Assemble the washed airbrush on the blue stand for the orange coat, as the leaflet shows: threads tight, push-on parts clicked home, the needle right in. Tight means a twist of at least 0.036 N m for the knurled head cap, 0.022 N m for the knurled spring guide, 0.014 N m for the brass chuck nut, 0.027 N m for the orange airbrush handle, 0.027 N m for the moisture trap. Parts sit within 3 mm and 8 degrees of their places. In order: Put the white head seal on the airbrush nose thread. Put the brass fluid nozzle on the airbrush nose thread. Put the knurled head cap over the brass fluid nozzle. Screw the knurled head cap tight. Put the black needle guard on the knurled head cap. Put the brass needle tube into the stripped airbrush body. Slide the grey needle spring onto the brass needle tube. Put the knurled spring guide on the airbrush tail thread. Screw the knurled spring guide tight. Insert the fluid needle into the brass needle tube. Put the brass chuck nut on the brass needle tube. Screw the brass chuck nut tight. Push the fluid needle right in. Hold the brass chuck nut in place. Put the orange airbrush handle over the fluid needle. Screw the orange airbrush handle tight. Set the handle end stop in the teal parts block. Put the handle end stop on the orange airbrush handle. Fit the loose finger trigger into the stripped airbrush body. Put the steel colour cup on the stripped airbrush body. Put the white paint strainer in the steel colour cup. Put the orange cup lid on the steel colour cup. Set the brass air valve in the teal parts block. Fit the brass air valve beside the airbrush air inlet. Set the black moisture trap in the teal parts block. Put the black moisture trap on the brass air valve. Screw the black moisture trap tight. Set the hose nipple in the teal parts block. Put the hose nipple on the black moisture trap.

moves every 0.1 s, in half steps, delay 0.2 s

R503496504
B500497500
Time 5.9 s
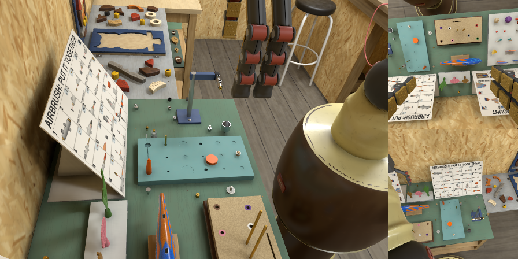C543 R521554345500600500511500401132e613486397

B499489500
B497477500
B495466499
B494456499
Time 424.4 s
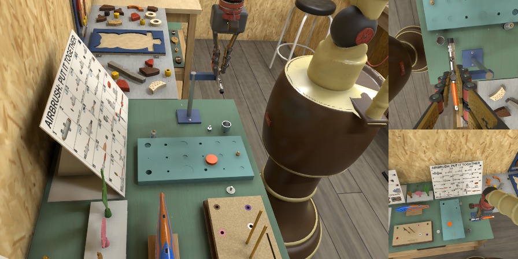C543 R533626460500600499400500491010e612489476

R503494504
hold
hold
R502496501
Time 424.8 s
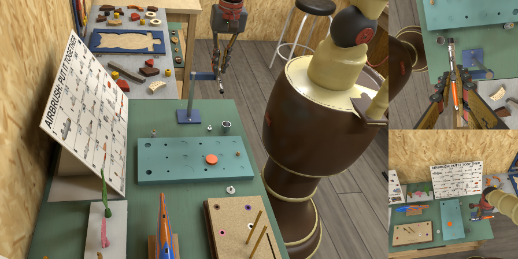C543 R533626460500600500400500491010e612489476

hold
hold
hold
R503498504
R503500504
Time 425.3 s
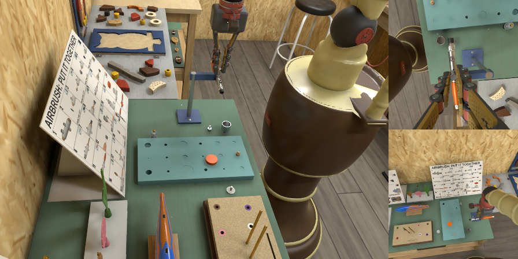C543 R533625460500600500400500491010e612489476

R504502502
R502502501
R502504501
R502506501
R502508501
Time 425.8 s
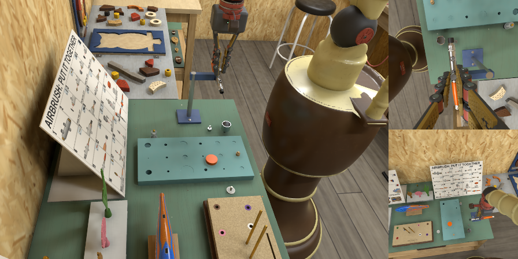C543 R533626460500600500400500491010e612489476

R501510503
R501498503
hold
R503496504500500500492
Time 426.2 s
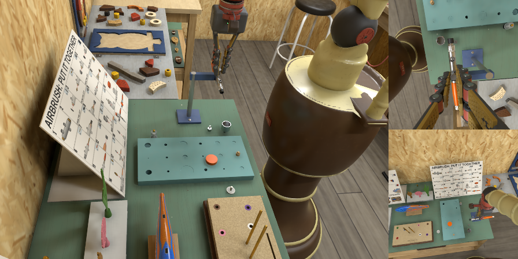C543 R533626459500600500400500491010e611490476

hold
hold
hold
hold
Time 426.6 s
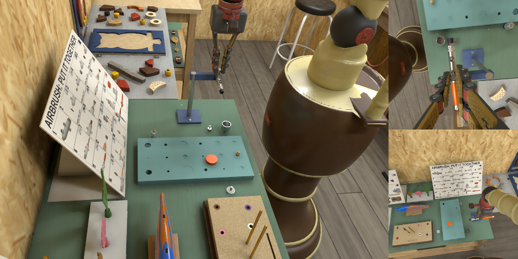C543 R533626460500600500400500491010e612489476

R502500501
R501504503
R503504504
R503506504
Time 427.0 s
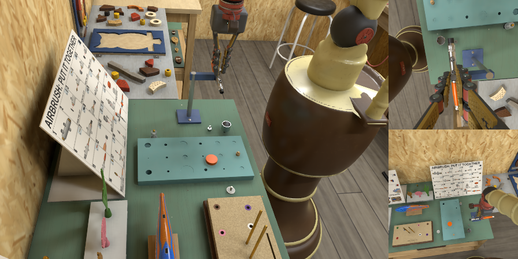C543 R533626460500600500400500491010e612489476

hold
R501504503
R503504504
R505504504
hold
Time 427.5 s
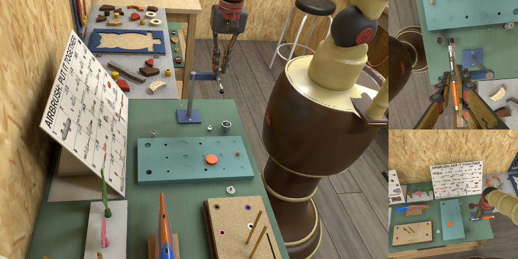C543 R533626460500600500400500491010e611490476

R504504502
R504502500
R504504502
R501504503
